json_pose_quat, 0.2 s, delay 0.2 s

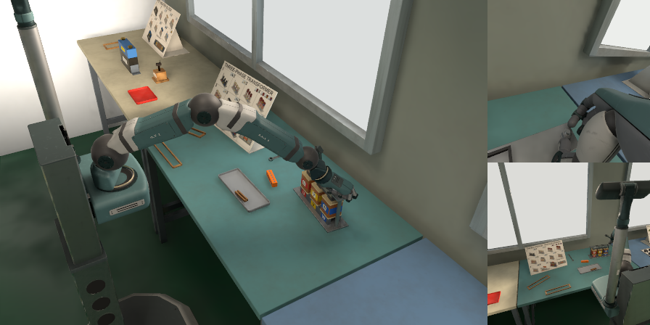R 734 -342 993, 30 23 -93, 55 -84 -3, 11, tips 17 29 106, 18 65 108, 7 44 72. Base. Camera -128 -1201 1994, 39 71 -59, 87 -49 -1
{"arm": {"position": [0.734, -0.342, 0.993], "rotation": [0.070, -0.942, -0.276, -0.180], "gripper": 0.011, "thumb": [0.017, 0.029, 0.106], "index": [0.018, 0.065, 0.108], "middle": [0.007, 0.044, 0.072]}, "base": [0.000, 0.000, 0.000]}

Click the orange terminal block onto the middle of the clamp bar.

{"arm": {"position": [0.732, -0.344, 0.994], "rotation": [0.060, -0.931, -0.336, -0.126], "gripper": 0.010, "thumb": [0.017, 0.029, 0.107], "index": [0.018, 0.065, 0.107], "middle": [0.007, 0.043, 0.074]}}
